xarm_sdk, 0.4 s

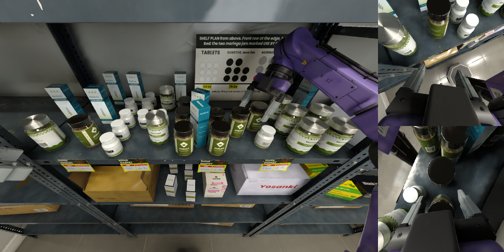R 514 -229 1300, -22 34 -91, 82 57 2, 82. L 303 397 1300, 44 -30 -85, -57 -82 0, 76. Base. Head 0 40. Camera 136 0 1552, 77 0 -64, 0 -100 0
right.set_servo_cartesian([513.7, -228.6, 1300.5, 178.8, -23.8, 125.4])
right.set_gripper_position(738)
left.set_servo_cartesian([302.7, 396.8, 1300.0, -179.9, -32.3, -34.8])
left.set_gripper_position(689)
base.move(0.0, 0.0, 0.0)
head.move(0.0, 40.0)

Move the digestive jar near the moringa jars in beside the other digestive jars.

right.set_servo_cartesian([518.9, -247.4, 1273.1, 179.9, -15.5, 139.4])
left.set_servo_cartesian([301.8, 396.9, 1300.2, -179.9, -32.3, -34.8])
base.move(0.1, 0.0, 0.0)
